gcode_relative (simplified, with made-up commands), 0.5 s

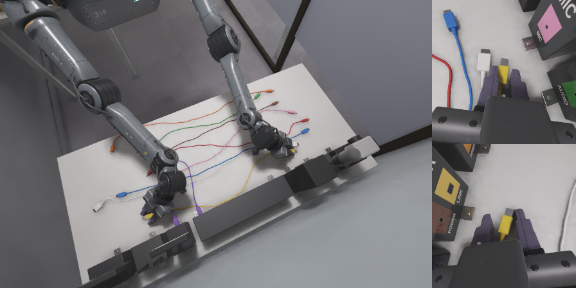R 706 -266 19, 16 -69 -71, -97 -23 0, 35. L 761 340 19, 36 61 -71, 86 -51 0, 19. Base. Camera 821 -61 794, -29 18 -94, 50 87 2

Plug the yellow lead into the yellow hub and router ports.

T1 G91 G1 X-0.1 Y0.8 Z0.0 A0.0 B0.0 C0.0 S1.0
T2 G91 G1 X-0.5 Y-0.7 Z0.2 A0.0 B0.0 C0.0 S0.0
